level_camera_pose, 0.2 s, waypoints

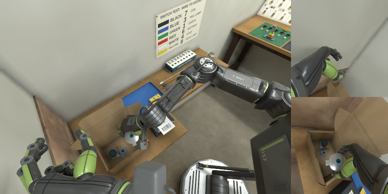R -108 636 248, -1 100 -1, -97 -1 24, 65, tips 15 5 124, 24 85 125, 6 85 125, -10 43 56, -22 42 51. L -170 246 88, -49 26 83, 87 24 44, 46, tips 15 -16 124, 24 -77 125, 6 -77 125, -10 -40 66, -21 -39 60. Base. Camera 758, -6 81 59, 100 7 0
R473659312499600499403499524065t500500500i500500500m500500500r500500500l500500500 L458562272451526583587524544046t500500500i500500500m500500500r500500500l500500500 B500500500

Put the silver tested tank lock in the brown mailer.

R468666313499600500403499523050t502525497i499487499m500488498 Ll500500499
